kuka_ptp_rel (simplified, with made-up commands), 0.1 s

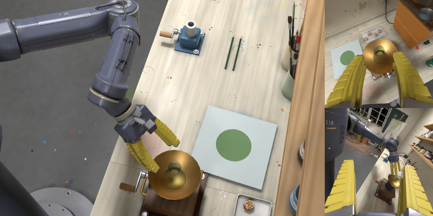R joints 26 56 10 132 -66 81 -71, 352 -231 434, 0 99 -14, 94 5 33, 110. L joints 78 30 -70 126 -160 100 26, 580 10 272, 59 -39 -71, -55 -83 0, 71. Camera 618 -449 1347, -4 49 -87, 100 5 -2

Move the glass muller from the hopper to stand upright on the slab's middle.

L: PTP_REL {A1 -0.41, A2 -0.39, A3 -0.24, A4 -0.77, A5 -0.35, A6 -0.53, A7 -0.10}
L: GRIP(70.1)
